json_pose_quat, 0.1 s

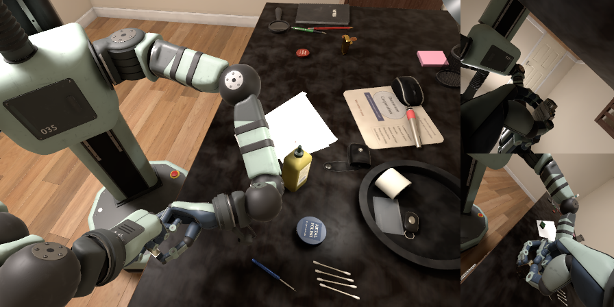R 521 94 160, 0 0 -100, -57 82 0, 0, tips 15 31 90, 16 45 91, 6 37 62, -9 34 55. L 525 101 140, 39 -92 1, 92 39 0, 31, tips 13 -17 105, 19 -61 105, 5 -61 105, -9 -36 47. Camera 739 178 603, -56 22 -80, 47 88 -9
{"right": {"position": [0.521, 0.094, 0.160], "rotation": [0.002, -0.299, 0.954, 0.001], "gripper": 0.000, "thumb": [0.015, 0.031, 0.090], "index": [0.016, 0.045, 0.091], "middle": [0.006, 0.037, 0.062], "ring": [-0.009, 0.034, 0.055]}, "left": {"position": [0.525, 0.101, 0.140], "rotation": [0.592, 0.388, 0.587, -0.394], "gripper": 0.031, "thumb": [0.013, -0.017, 0.105], "index": [0.019, -0.061, 0.105], "middle": [0.005, -0.061, 0.105], "ring": [-0.009, -0.036, 0.047]}}

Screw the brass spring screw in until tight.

{"right": {"position": [0.521, 0.092, 0.160], "rotation": [0.001, -0.274, 0.962, 0.000], "thumb": [0.016, 0.034, 0.088], "index": [0.017, 0.041, 0.089], "middle": [0.006, 0.037, 0.059], "ring": [-0.009, 0.034, 0.052]}, "left": {"position": [0.525, 0.100, 0.140], "gripper": 0.016, "thumb": [0.015, -0.044, 0.096], "index": [0.019, -0.048, 0.102], "middle": [0.004, -0.047, 0.101]}}
